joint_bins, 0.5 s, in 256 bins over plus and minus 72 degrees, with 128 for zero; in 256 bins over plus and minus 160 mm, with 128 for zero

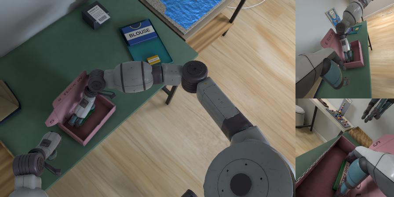R joints 100 24 -88 72 106 -55 -63, 797 51 23, 10 2 -99, -15 99 0, 113, tips 21 -12 152, 30 121 156, 6 121 154. L joints 101 65 -76 106 97 -57 -21, 704 271 194, 0 0 -100, -55 83 0, 13, tips 21 -35 153, 23 -82 155, 8 -54 93. Torso joints 450. Base. Camera 312 320 1509, 20 -35 -91, -71 -70 11

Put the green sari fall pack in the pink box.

128 128 128 128 128 128 128 255 128 111 123 128 139 126 128 137 127 128 128 128 128 128 128 128 28 128 128 128 128 128 128 128 128 128 128 128 128 128
